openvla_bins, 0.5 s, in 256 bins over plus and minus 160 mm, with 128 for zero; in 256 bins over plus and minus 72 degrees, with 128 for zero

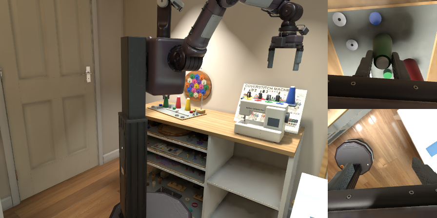R 489 -176 928, -3 97 25, 42 24 -88, 110. L 20 -98 1947, -3 97 25, 86 -11 51, 34. Base. Camera 1251, 3 -97 -25

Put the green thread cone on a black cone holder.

128 128 128 128 128 128 255 129 105 123 128 128 128 73 128 128 128
